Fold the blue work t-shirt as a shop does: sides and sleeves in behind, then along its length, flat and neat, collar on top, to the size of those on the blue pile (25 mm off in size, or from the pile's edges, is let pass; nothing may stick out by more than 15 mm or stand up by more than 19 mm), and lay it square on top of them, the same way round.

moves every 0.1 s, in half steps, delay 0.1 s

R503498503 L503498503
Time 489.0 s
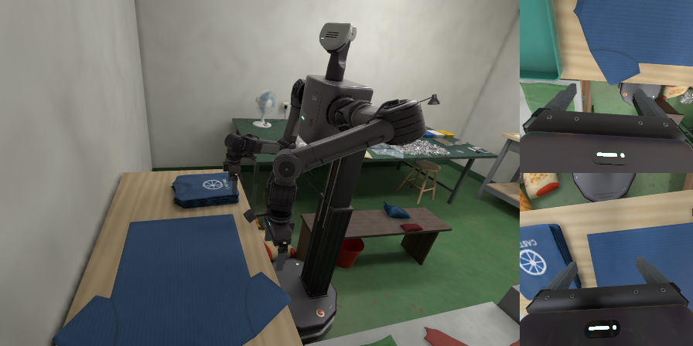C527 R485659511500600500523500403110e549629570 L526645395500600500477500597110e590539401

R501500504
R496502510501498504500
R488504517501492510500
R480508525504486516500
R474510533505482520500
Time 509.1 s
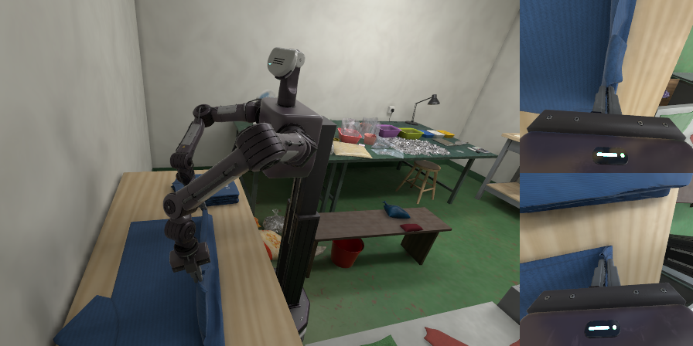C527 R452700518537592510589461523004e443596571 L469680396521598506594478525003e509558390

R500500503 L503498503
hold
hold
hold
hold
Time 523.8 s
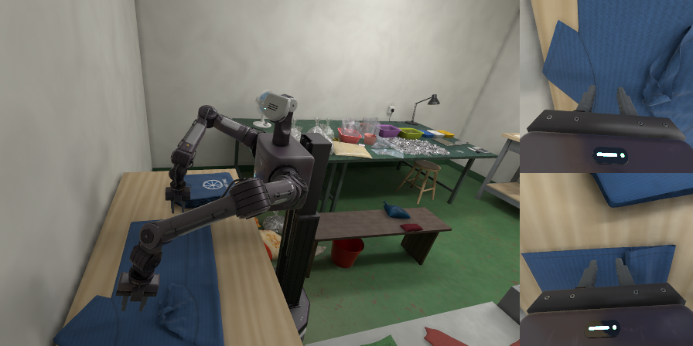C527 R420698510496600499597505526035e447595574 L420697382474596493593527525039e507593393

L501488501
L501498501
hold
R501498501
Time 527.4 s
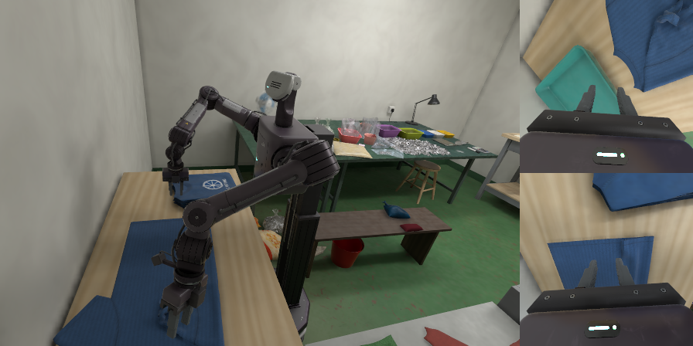C527 R420676510497600499597503526035e448574574 L473664345488595472533530589039e545564387

L589530514511454503500
L579536527511456503500e550528491
L569542539513460502500e543536489
L557544548516464502500e537540489
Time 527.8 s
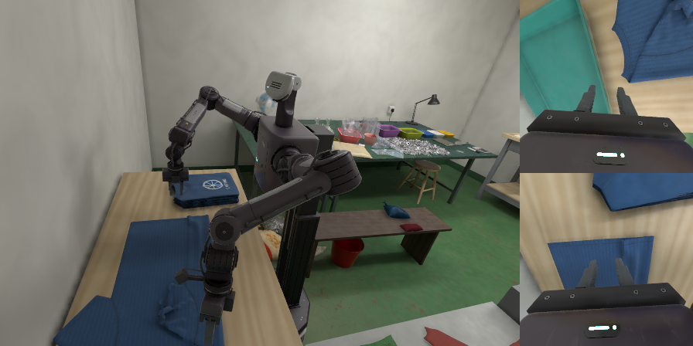C527 R420675510497600499597503526035e448574574 L490673350494597478501522597039e557570386

L548546556516468502500e534542489
L538544560514470500500e528544489
L529540564513474499500e520544489
L520534564513478499500e516542490
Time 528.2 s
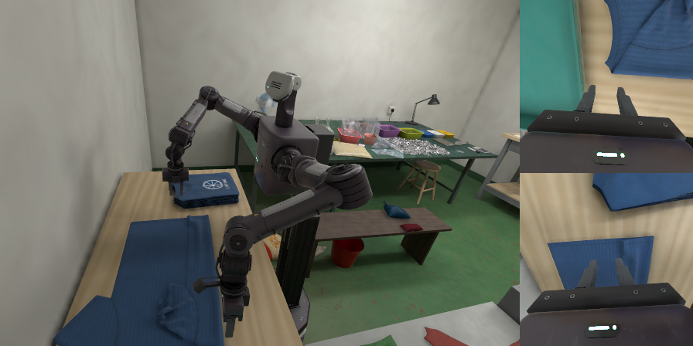C527 R420676510497600499597503526035e448574574 L498683362498599488478511597039e564578385

L513530562511482500500e510544490
L509526558510484499500e507538490
L506520552510488499500e503534492
L505516548508490500500e503530494
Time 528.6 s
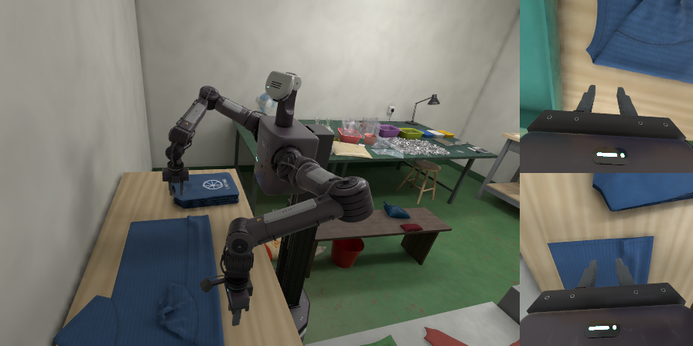C527 R420675510497600499597503526035e448574574 L500689375499600496467504594039e567585383

L503512541506492500500e501524496
L502510534504494499500e494520494
L501506524504496499500e494518494
L503502517
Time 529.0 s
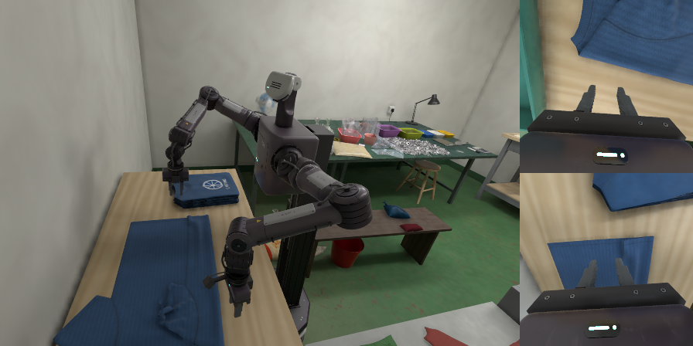C527 R420675510497600499597503526035e448574574 L500691382500600500462500592039e567589382

L501500510
hold
hold
hold
B503500498
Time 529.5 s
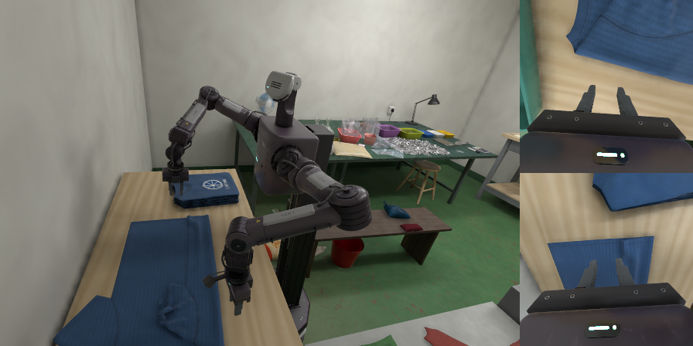C527 R420676510497600499597503526035e448574574 L500692383500600500462500592039e567589382

B511498490
B523496480
B533494471
B539493467
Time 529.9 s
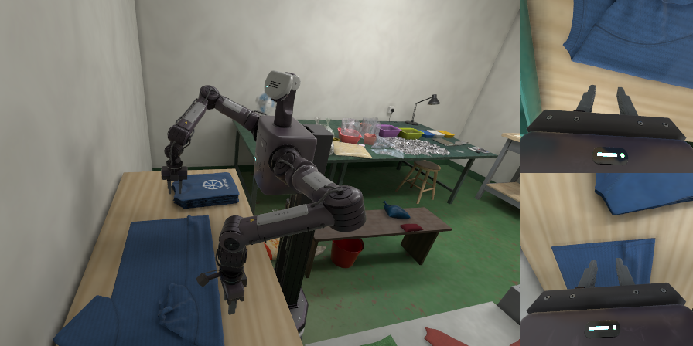C527 R415675515496600500597504522035e442574578 L490691384499600500466500594039e551590381

B539493467
B533494472
B522496480
B509498491
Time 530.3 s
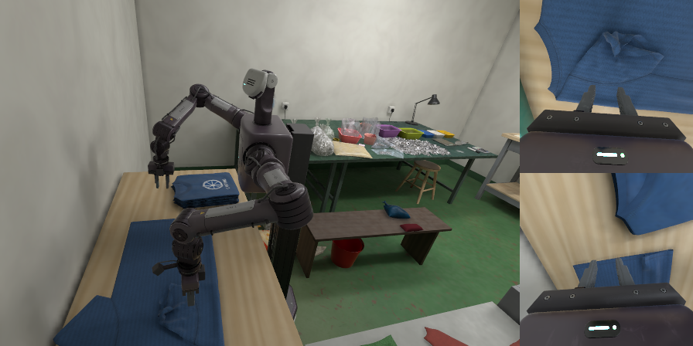C527 R397676527497600500599503513035e434574587 L460692390501600500475500597039e525589381

hold
hold
hold
hold
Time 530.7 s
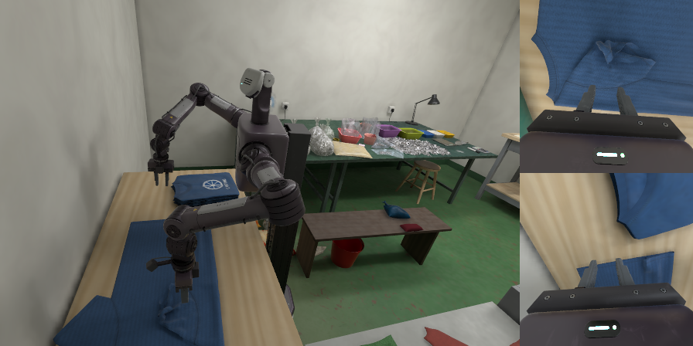C527 R399675528496600500599504512035e434574587 L460691390500600500475500597039e525589381

hold
hold
hold
hold
